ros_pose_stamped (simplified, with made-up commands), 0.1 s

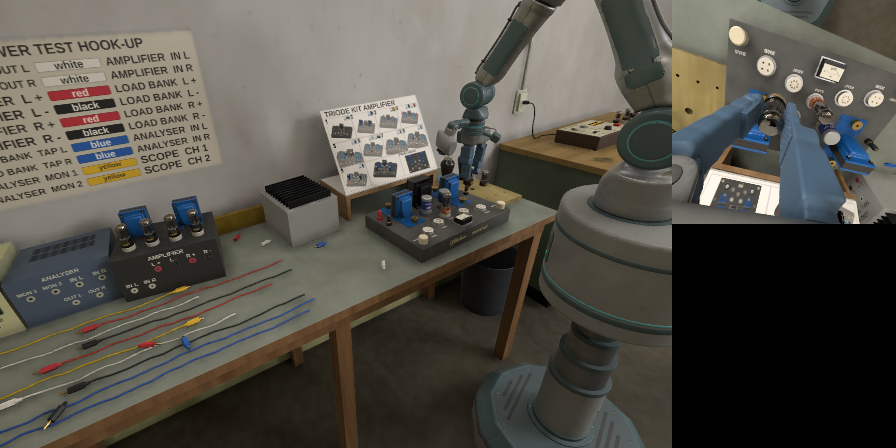R 455 -47 169, 1 -1 -100, 26 96 -1, 26. Base. Camera 31 987 589, 62 -61 -49, -73 -69 -7
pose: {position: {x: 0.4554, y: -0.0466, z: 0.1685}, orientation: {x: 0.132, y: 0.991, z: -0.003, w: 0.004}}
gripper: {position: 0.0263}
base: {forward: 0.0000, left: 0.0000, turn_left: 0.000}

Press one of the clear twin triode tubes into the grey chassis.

pose: {position: {x: 0.4465, y: -0.0187, z: 0.1515}, orientation: {x: 0.131, y: 0.991, z: 0.001, w: 0.003}}
gripper: {position: 0.0002}
base: {forward: 0.0000, left: 0.0001, turn_left: 0.000}
